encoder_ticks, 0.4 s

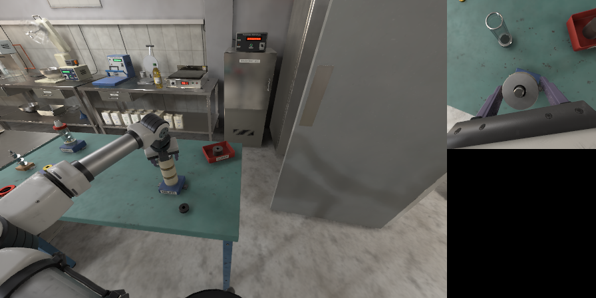R joints -69 100 84 106 98 78 -54, 795 151 162, 40 10 -91, 26 -97 0, 76. Torso joints 643. Base. Camera 256 -13 599, 79 -12 -60, -14 -99 0
1261,3187,3003,3250,3164,2936,1435,76,643,0,0,2048

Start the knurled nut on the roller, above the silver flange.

1257,3195,2992,3254,3152,2943,1435,79,643,0,0,2048
